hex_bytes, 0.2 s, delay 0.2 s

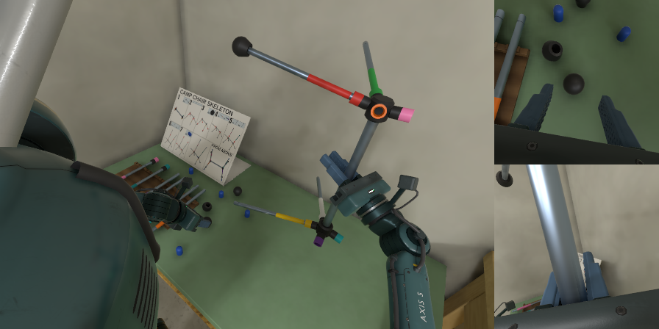R 212 296 419, -50 -26 83, 86 -2 51, 18. L -105 601 478, 37 79 49, 79 1 -61, 58. Base. Camera 677, 5 61 79, 100 -8 0

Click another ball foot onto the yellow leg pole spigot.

800800800800800800FF67EC7F490F800800800782800800800
